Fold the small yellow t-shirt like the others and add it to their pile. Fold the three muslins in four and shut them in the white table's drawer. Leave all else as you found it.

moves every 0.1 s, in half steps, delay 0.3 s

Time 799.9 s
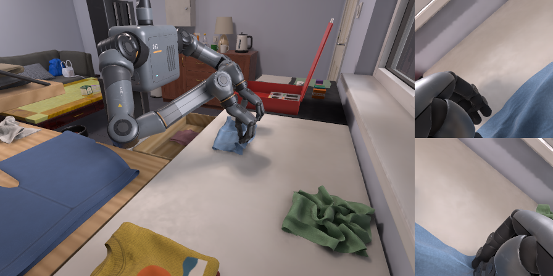C528 R539596430496600502589505455000t515540624i524548624m506552626r487548621e441578405 L555599481500600500411500545033t517478623i526428624m506428624r485428621e529557583

hold
L498506504499498498500t500499500
L496514505t500497500m500501500
L496516505497496499500t501492500i500503500m500502500
L497514507497494499500t500499500i500500501m500501500r500501500
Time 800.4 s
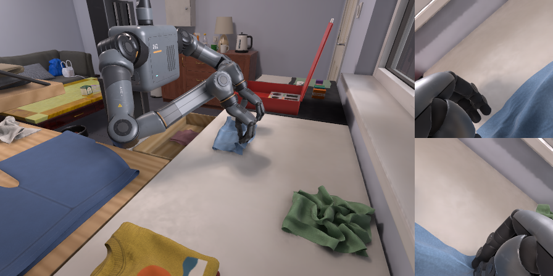C528 R539596430496600502589505455000t515540624i524548624m506552626r487548621e441578405 L555599481501600500411501545037t517480623i526427624m506426624r485426621e528558584

L497514507t500502500i500500501
L497514507500496500500
L498510504
hold
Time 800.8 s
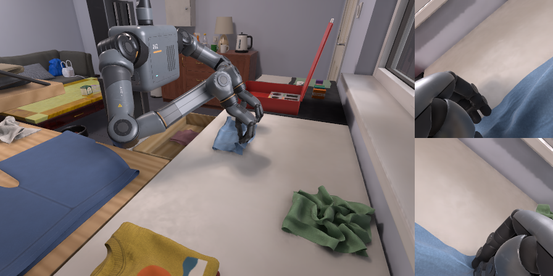C528 R539596430496600502589505455000t515540624i524548624m506552626r487548621e441578405 L554602483501600499409502542032t517476623i526427625m506428624r485427621e527559585

hold
hold
L500500500
L500504500
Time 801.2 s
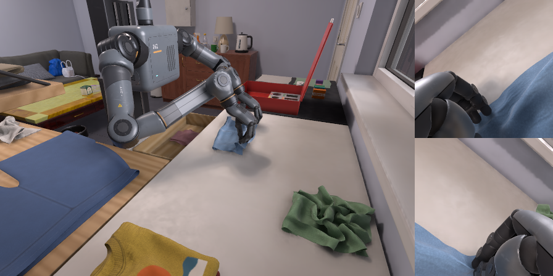C528 R539596430496600502589505455000t515540624i524548624m506552626r487548621e441578405 L554604483501600499409502541035t517479623i526427625m506427624r485427621e526560585

L500506500
L500508500
L500508500
L500510500
Li500500499
L500508500t501500501
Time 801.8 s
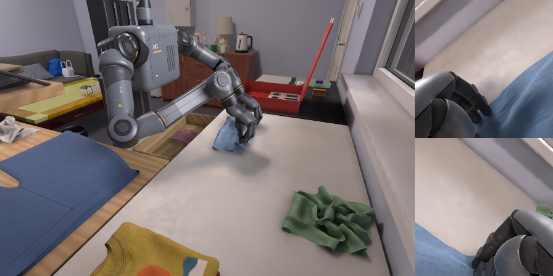C528 R539596430496600502589504455000t515540624i524548624m506552626r487548621e441578405 L554605483502600499409502541035t516479623i526427625m506427624r485427621e526560585

hold
hold
L498508501
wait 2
Lt502500500
hold
L501508502502500503500
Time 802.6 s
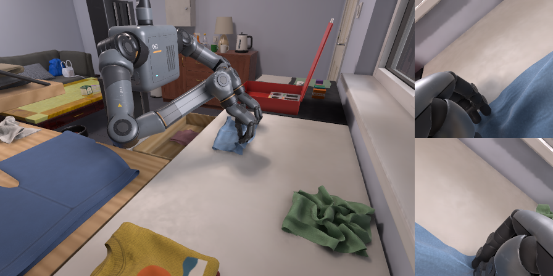C528 R539596430496600502589505455000t515540624i524548624m506552626r487548621e441578405 L554605483501600499409502541035t516479624i526427624m506427624r485427621e526560585

L500510500
Lt501499500i500501500m500501500r500501500
L498508501t501493499i500503500m500501500r500505500
L497508502t501484497i499508499m500504499
Lt502472492i499514497m500507498
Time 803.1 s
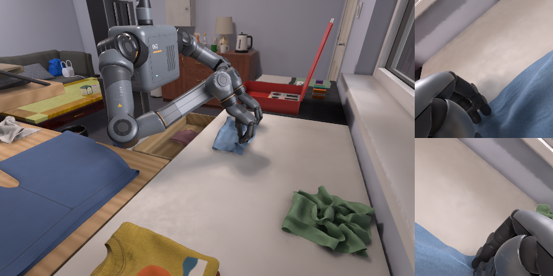C528 R539596430496600502589504455000t515540624i524548624m506552626r487548621e441578405 L554605483500600500409500541035t517479623i526427624m506428624r485427621e526560585

L497508502t503469488i499517495m500510497r500503500
L497508502t502481493i499512497r500504500
L497506502t500497499i500504499m500504500r500505500
L497508502t500503502i500502500m500502501r500505500
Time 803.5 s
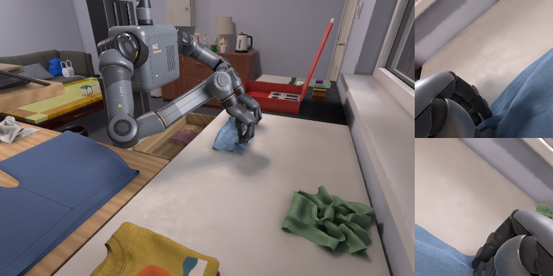C528 R539596430496600502589505455000t515540624i524548624m506552626r487548621e441578405 L554605483500600500409500541000t518454617i525440622m506435622r486432621e526560585

L497510502t499506503i500501501m500502501r500504500
Lt499507503i500499501r500503500
Lt499507503m500500501r500502500
Lt500506502i500497501m500499501r500502500
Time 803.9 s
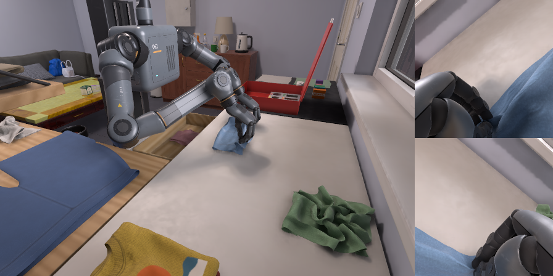C528 R539596430496600502589505455000t515540624i524548624m506552626r487548621e441578405 L554605483501600499409501541001t518457619i525440622m506438622r486438621e526560585

Lt500506502
L498512501i500497501
Lt499506502i500496501m500499501
hold
Lt499506502
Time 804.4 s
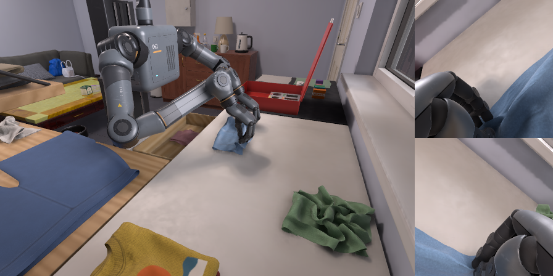C528 R539596430496600502589504455000t515540624i524548624m506552626r487548621e441578405 L553605483501600499409501541008t517462621i525439623m506438623r486441621e526561585

Li500497501m500498501
L499512503t500504501i500499501m500499501
L499510503t501495499i500504500m500501500
L499508503t502485495i499509498m500504499
Lt502480492i499512496m500506498
Lt502481491i499512496m500507498r500502500
Lt502481491m500507498
Lt503478489i499514495m500508498
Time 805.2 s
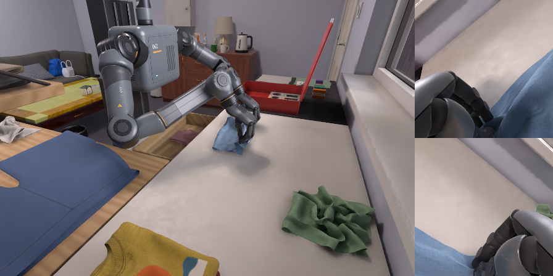C528 R539596430496600502589505455000t515540624i524548624m506552626r487548621e441578405 L554605483500600499409501541000t518458620i525442623m506440623r486441621e526560585

Lt503475487i499516494m500509497r500502500
Li499516493m500510496
Lt503474486i499517493r500502500
Lm500510496
hold
Lm500511496r500501500
Lt504473486
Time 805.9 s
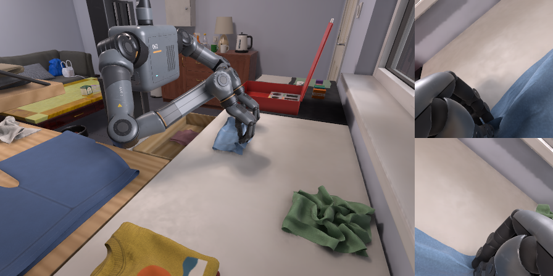C528 R539596430496600502589505455000t515540624i524548624m506552626r487548621e441578405 L553605483500600499409501541000t518457621i525442624m506441624r487445621e526560585

Li499518493
hold
L499508503i498519492r500501500
Lt504472485m500511496
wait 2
R500496500 L501498502
R498494501499498498500 L503490501
R498492501 L504482500m500512495r500501500
R497492502499498498500 L504478500500498500500
R497492502499498498500 L506476499i498520492
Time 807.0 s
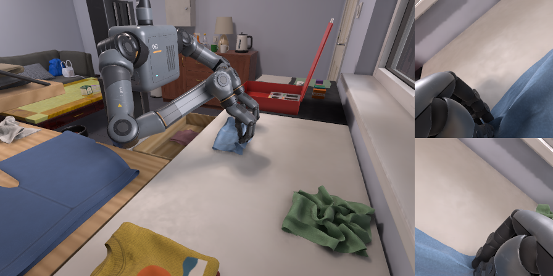C528 R539596430496600502589504455000t515540624i524548624m506552626r487548621e441578405 L554604483500600500409500541000t518457621i525442624m506442624r487447621e526560585

R498492501499498498500 L505478497
R497492499499498498500 L504478500503500501500t504471484
R498492501499498498500 L504478500t504470484i498520491r500501500
R498490501499498498500 L503480498500500500500m500512495
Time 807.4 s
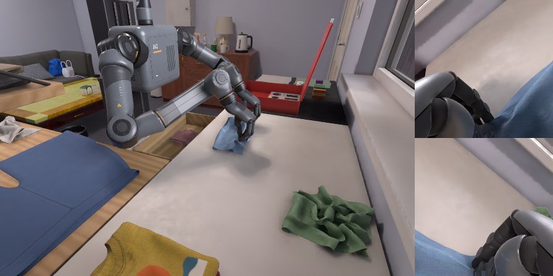C528 R539594431498600501590503457000t515540624i524548624m506552626r487548621e440577404 L555600483500600500408500540000t518458621i524442624m506442625r487447621e528559585

R498486501 L503482498499500498500
R497484502499500498500 L504482500
R497484502 L504480500499500498500
R498486501501498497500 L504480500t504469483
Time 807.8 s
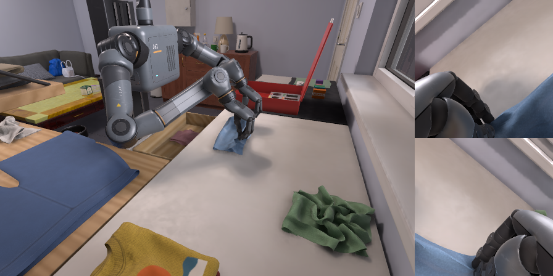C528 R538592431499600500591501458000t515540624i524548624m506552626r487548621e440577404 L556595483500600500408499540000t518458622i524443624m506442625r487448621e529557584

R498486501501498497500 L503482498
R497486499499500498500 L502482499499500498500
R497484499498500497500 L502480499
R498484501 L504480500
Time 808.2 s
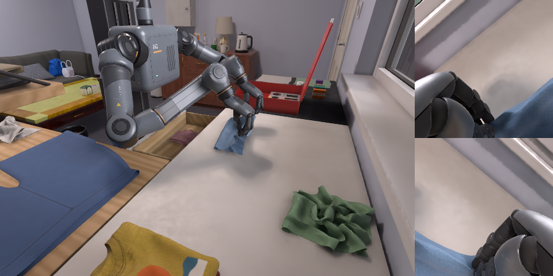C528 R538589431501600500591500459000t515540624i524548624m506552626r487548621e440577403 L557591483501600500408501540000t518458622i524443624m506443625r487448621e530556583

R498484501 L503482498499500498500
R498484501499498498500 L503482498e506488499
R498486501 L504482500
R498492501499500498500
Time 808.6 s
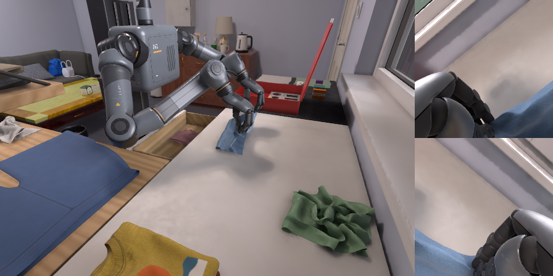C528 R537585431502600499591498459000t515540624i524548624m506552626r487548621e441576403 L557587482502600499408502540000t518458622i524443624m506442625r487448621e530555583

hold
R500500500 L500500500
hold
hold
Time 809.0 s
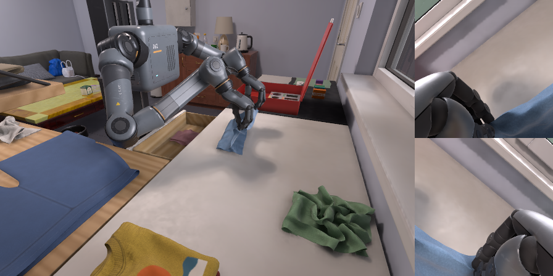C528 R537583431503600499591496460000t515540624i524548624m506552626r487548621e441576403 L558584482502600499408502540000t518458622i524443624m506442625r487448621e531553583

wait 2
R503488498 L503488498501500497500
R507474496499500498500 L508474498500500496500
R510470497 L510470497
R510470497499500498500 L510470497499500498500
R510470497499500498500 L509470495
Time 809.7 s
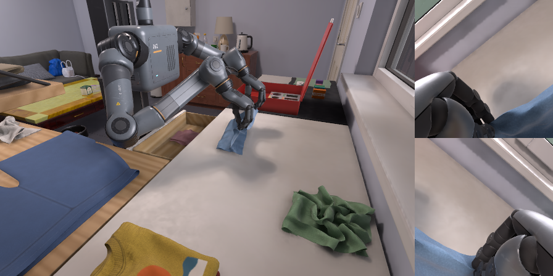C528 R538581431504600498591496460000t515540624i524548624m506552626r487548621e443575402 L559582482503600499408504540000t518458622i524443624m506442625r487448621e532552582

R509472495499500498500 L507472496499500498500
R509472495500500496500 L508472498498500497500
R509470495 L510468497
R508470498499500498500 L510470497501500497500
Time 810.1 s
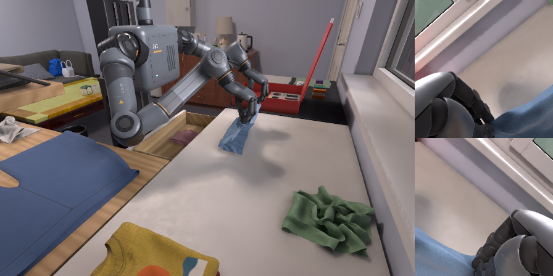C528 R540575430505600498591495460000t515540624i524548624m506552626r487548621e447573402 L561576481504600498408505540000t518458622i524443624m506442625r487448621e533550581

R510472497 L509472495501500497500
R510472497499500498500 L509470495498500497500
R509470495498500497500 L510470497
R509470495 L510470497499500498500e509482499
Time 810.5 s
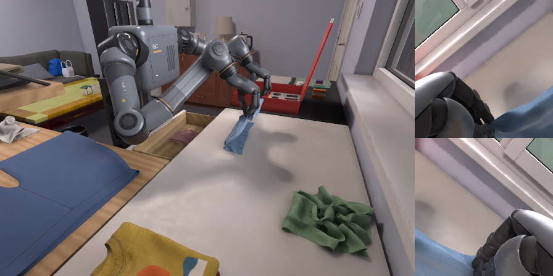C528 R542568429507600497591493460000t515540624i524548624m506552626r487548621e451571402 L563569480507600498408507540000t518458622i524443624m506442625r487448621e535548579

R509472495499500498500e516484492 L509470495500500496500
R509472495499500498500 L509472495
R509470495 L510472497499502498500
R510470497501500497500 L511472496498502497500
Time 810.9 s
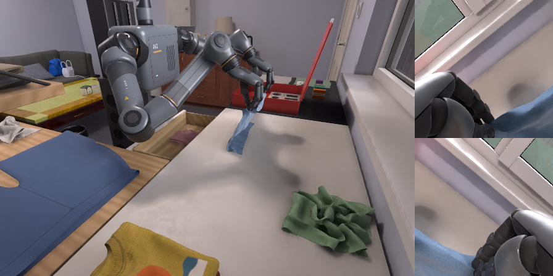C528 R544562428508600496591491460000t515540624i524548624m506552626r487548621e455569401 L565562479509600497409509540000t518458622i524442624m506442625r487448621e537545578

R512472497500500496500 L514474496
R515474493498500497500 L513474494499498498500
R514474492 L513474494499500498500
R515474493499500498500 L515474493498500497500
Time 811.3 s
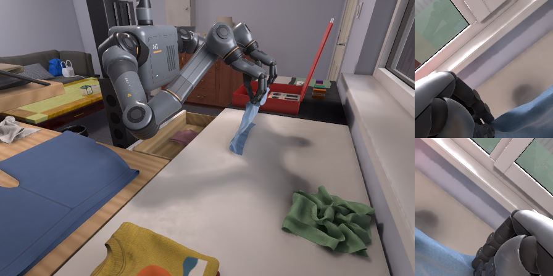C528 R546555427510599496591489460000t515540624i524548624m506552626r487548621e458566400 L567556478511599496409512540000t518458622i524442625m506442625r487448621e538542577

R513474494498500497500 L515474493
R513472494 L513474494499500498500
R512472493498500497500 L513474494500500496500
R515474493 L515474493
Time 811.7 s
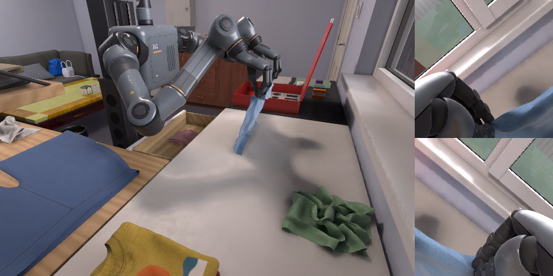C528 R549550425512599495591487460000t515540624i524548624m506552626r487548621e462563400 L571551477513599495409514540000t518458622i524442625m506442625r487448621e539540574

R515474493 L515474493499500498500
R513472494500500496500 L516474495499500498500
R513472494 L513474494498500497500
R513474494 L513474494
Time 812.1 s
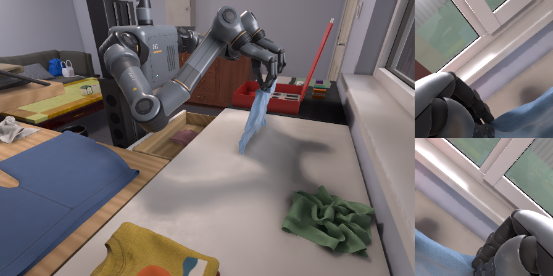C528 R552544424513599494591485461000t515540624i524548624m506552626r487548621e466559400 L574545475514599495409515540000t518458622i524442625m506442625r487448621e541537572

R515474493499500498500 L515476493499500498500
R518478491498500497500 L521480492498500497500
R522482489 L524484490
R524486490498500497500 L524486490
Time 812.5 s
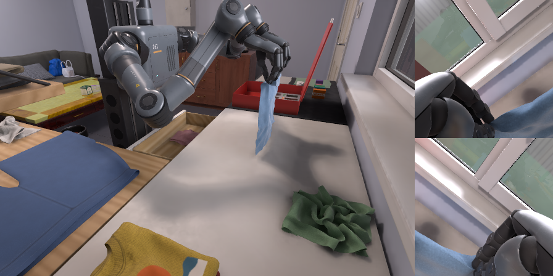C528 R555538423515599494590484461000t515540624i524548624m506552626r487548621e470556400 L577539474516599494410517539000t518458622i524442625m506442625r487448621e542535570

R524486490 L523486488501500497500
R524484490 L525486487498500497500
R523484491499502498500 L526486489498500497500
R523484491498502497500 L527486491
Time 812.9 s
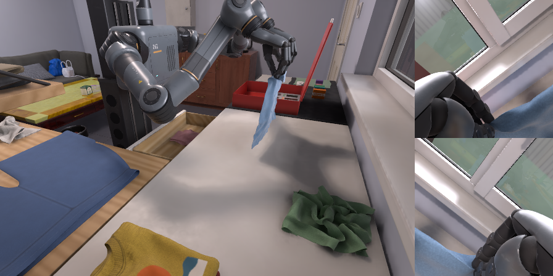C528 R560534420517598492590481461000t515540624i524548624m506552626r487548621e472553401 L582536472517598493410519539000t518458622i524442625m506442625r487448621e543533567

R522486489500500496500 L523486491499500498500
R514490492 L512492493
hold
L500500500
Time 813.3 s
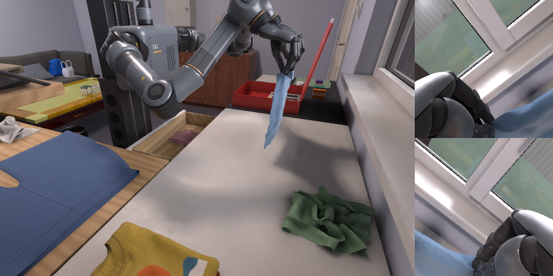C528 R566530418519598492590480460000t515540624i524548624m506552626r487548621e475549401 L588533469519598492410520539000t518458622i524442625m506442625r487448621e543531564

hold
hold
hold
hold
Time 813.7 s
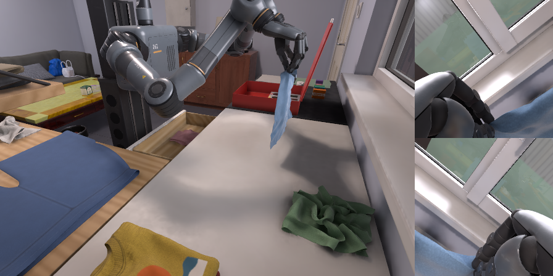C528 R567530417519598492590479461000t515540624i524548624m506552626r487548621e475549401 L589532469519598492410521539000t518458622i524442625m506442625r487448621e543531563

hold
hold
hold
hold
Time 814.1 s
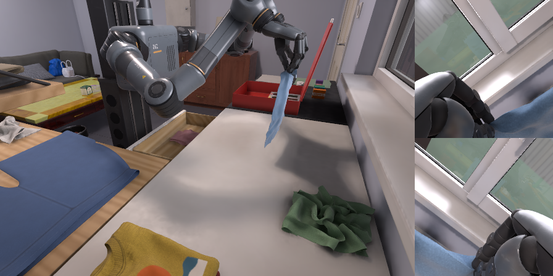C528 R567530417519598492589479461000t515540624i524548624m506552626r487548621e475549401 L589532469519598492410521539000t518458622i524442625m506442625r487448621e543531563

hold
hold
hold
hold
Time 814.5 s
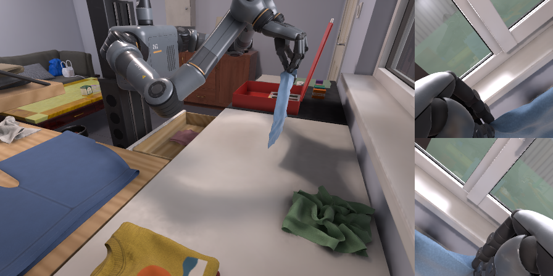C528 R567530417519598492589479461000t515540624i524548624m506552626r487548621e475549401 L589532469519598492410521539000t518458622i524442625m506442625r487448621e543531563

hold
hold
hold
hold
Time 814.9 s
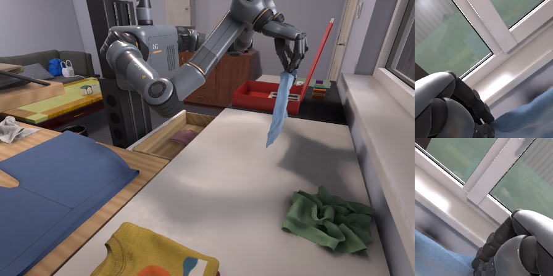C528 R567530417519598492589479461000t515540624i524548624m506552626r487548621e475549401 L589532469519598492410521539000t518458622i524442625m506442625r487448621e543531563

hold
hold
hold
hold
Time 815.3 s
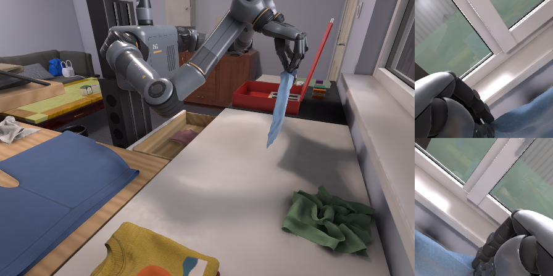C528 R567530417519598492589479461000t515540624i524548624m506552626r487548621e475549401 L589532469519598492410521539000t518458622i524442625m506442625r487448621e543531563

hold
hold
R495508503 L497506502e500496507
R491516505499500503500 L493514504
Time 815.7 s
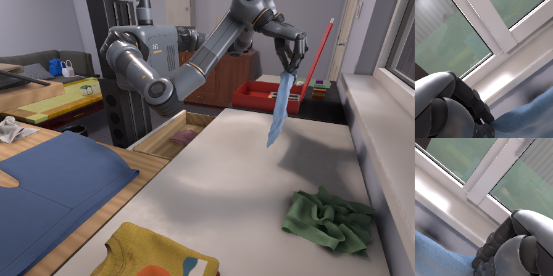C528 R567530417519598492589479461000t515540624i524548624m506552626r487548621e475549401 L589532469519598492410521539000t518458622i524442625m506442625r487448621e543531563

R490518506 L491516505501500502500
R490518506501500502500 L491518505
R490518503501500502500 L491518505501500502500
R490518503501500502500 L490516503
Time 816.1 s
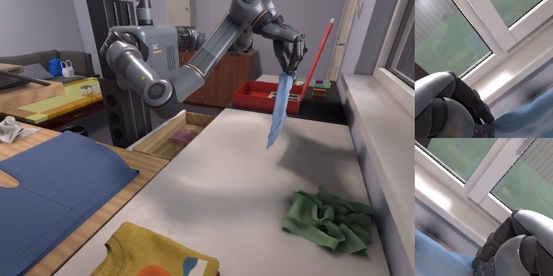C528 R565532418518598492590480461000t515540624i524548624m506552626r487548621e474551401 L588534469519598492410521539000t518458622i524442625m506442625r487448621e543532565

R489518504501500502500 L491516505501500502500
R490518506501500502500 L491518505
R490518506 L491518505499502503500
R490518506499500503500 L491516505500502504500
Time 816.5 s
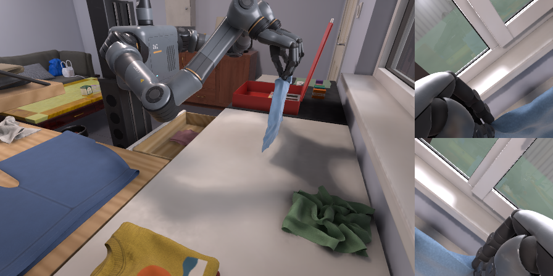C528 R563536419517598492590481461000t515540624i524548624m506552626r487548621e472554401 L586538470518598493410519539000t518458622i524442625m506442625r487448621e543534566

R487516506500500504500 L489516504502500503500
R485516507502500503500 L486516504
R485516507502500503500e488506496 L485516507502500503500
R485516507502500503500 L484516508
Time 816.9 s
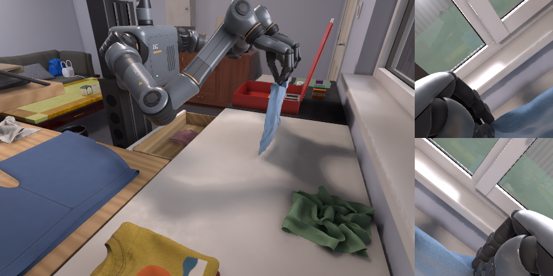C528 R561540420515599492590483461000t515540624i524548624m506552626r487548621e470556401 L584542471516598493410517540000t518458622i524442625m506442625r487448621e542535568

R484516508502500503500 L484516508502500503500
R484516508502500503500 L484516508502500503500
R484516508502500503500 L485516507500500504500
R484518508500500504500 L485516507500500504500
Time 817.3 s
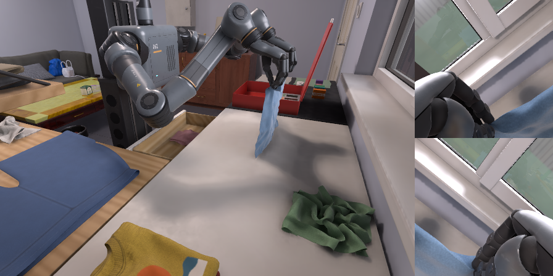C528 R558544422513599494591486460000t515540624i524548624m506552626r487548621e468558401 L581545473514599494410515540000t518458622i524442625m506442625r487448621e541537570

R485516507500500504500 L485516507502500503500
R485516507502500503500 L484518508502500503500
R483516506502500503500 L484518508502500503500
R483516506502500503500 L485516507502500503500
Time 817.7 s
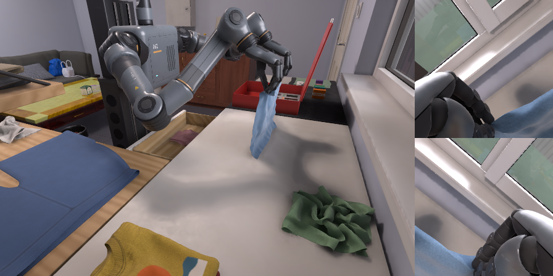C528 R554547424510599495591488460000t515540624i524548624m506552626r487548621e466560401 L578549474511599495409512540000t518458622i524442625m506442625r487448621e540539571

R484516508502500503500 L484516505502500503500
R485516507502500503500 L484516505502500503500
R485516507500500504500 L485516507502500503500
R484516508500500504500 L484516508500500504500
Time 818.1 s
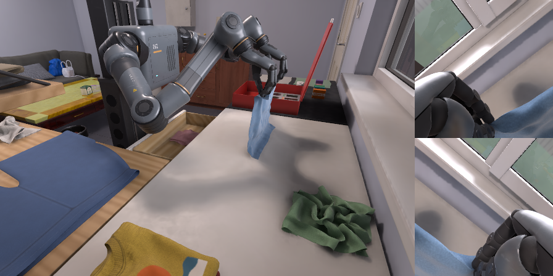C528 R550551425508600496591491460000t515540624i524548624m506552626r487548621e463563401 L574553476508600497409509540000t518458622i524442625m506442625r487448621e540541573

R484516508502500503500 L484516508500500504500
R484516508502500503500 L484516508502500503500
R484518508503500505500 L485516507502500503500
R485516507 L485516507502500503500
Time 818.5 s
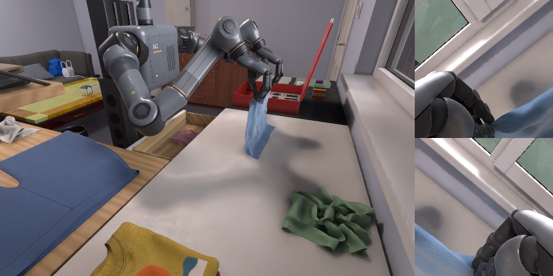C528 R547555427505600497592494460000t515540624i524548624m506552626r487548621e461565401 L570557477506600497409506540000t518458622i524442625m506442625r487448621e539543575

R485516507502500503500 L485518507502500503500
R484516508500500504500 L484518508502500503500
R484516508500500504500 L483516506502500503500
R485516507502500503500 L485516507502500503500
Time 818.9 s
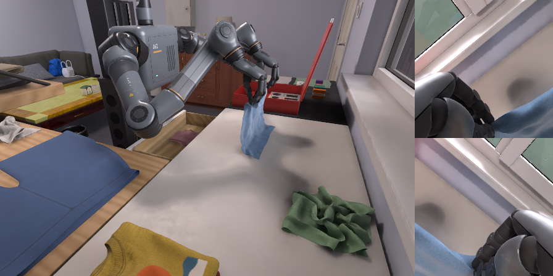C528 R543559428502600499592497460000t515540624i524548624m506552626r487548621e458567402 L567560479503600499409503540000t518458622i524442625m506442625r487448621e538544576

R484518505502500503500 L485516507500500504500e496500509
R484516508502500503500 L485516507500500504500
R484516508500500504500 L484516508502500503500
R484516508500500504500 L484516508502500503500
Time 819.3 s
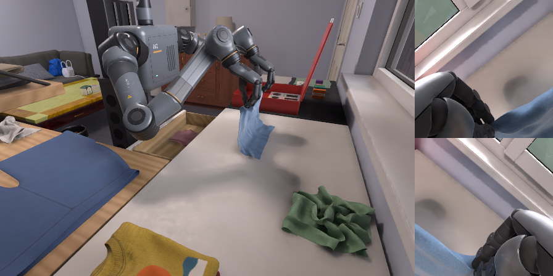C528 R540562430500600500592500460000t515540624i524548624m506552626r487548621e455569402 L564564480500600500409500540000t518458622i524442625m506442625r487448621e537545578

R485516507502502503500 L485516507502500503500
R485516507502502503500 L484516505502500503500
R484516508502500503500 L484516505502500503500
R484516508502498503500 L484518508502500503500
